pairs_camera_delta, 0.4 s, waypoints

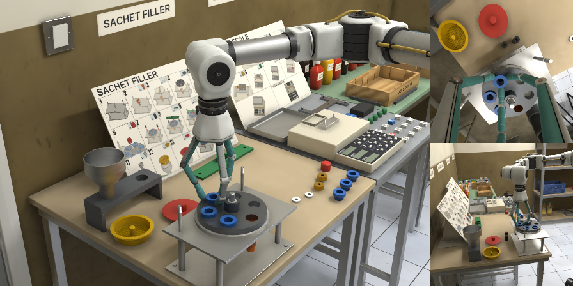R 0 116 1207, 2 90 44, 98 6 -16, 31, tips 0 -24 199, 18 10 199, -18 10 199. Base. Camera 776, -1 -90 -44

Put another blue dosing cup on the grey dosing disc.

position x=+0 y=+0 z=+0 grip=+6 thumb thumb_x=+0 thumb_y=-1 thumb_z=+0 index index_x=+3 index_y=+2 index_z=+0 middle middle_x=-3 middle_y=+2 middle_z=+0 | base forward=+0 left=+0 turn_left=+0.0
